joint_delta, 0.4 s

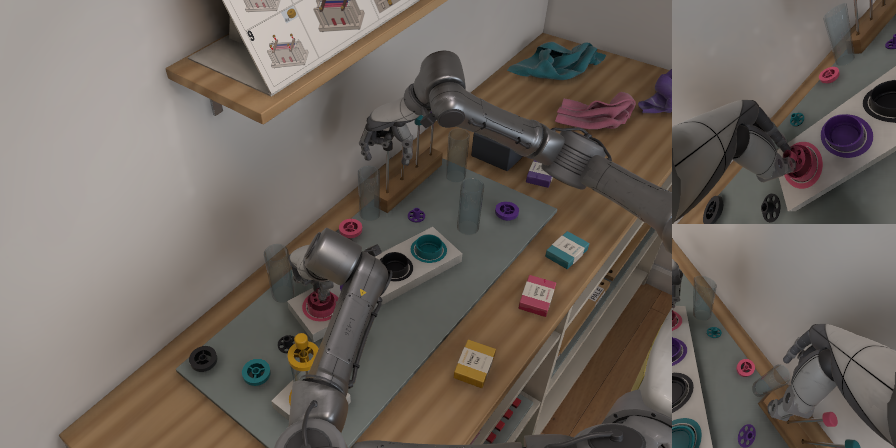R joints 68 40 -30 92 56 -93 28, 760 -177 215, 0 -1 -100, 93 35 0, 43, tips 12 10 134, 17 91 135, 7 47 80, -11 43 71. L joints 69 49 -60 107 54 -72 53, 712 113 89, 0 0 -100, -94 34 0, 4, tips 16 -35 134, 17 -61 135, 7 -49 68, -11 -47 60. Torso joints 645. Base. Camera 92 701 1084, 50 -52 -69, -76 -64 -6

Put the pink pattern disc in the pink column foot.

R500500500500500500500499t500500500i500500500m500500500r500500500 L495500499500496504499496t501486496i502512496m500501500r500500500 B500500500
